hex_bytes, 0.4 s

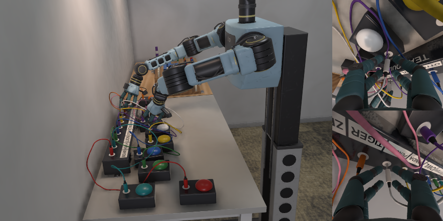R -267 583 1506, -46 84 -29, 51 -2 -86, 19, tips 19 -18 131, 19 17 131, -19 18 131, -19 -17 131. L -119 605 1358, -33 86 38, -70 5 -71, 19, tips 19 18 131, 19 -17 132, -19 -18 131, -19 17 131. Base. Camera 705, -3 38 92, 100 8 0

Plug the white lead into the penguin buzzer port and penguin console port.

7D37ED7E1800800800D4D8008008008008008008008008008008008007C88067DA800800800D48800800800800800800800800800800800800800800800
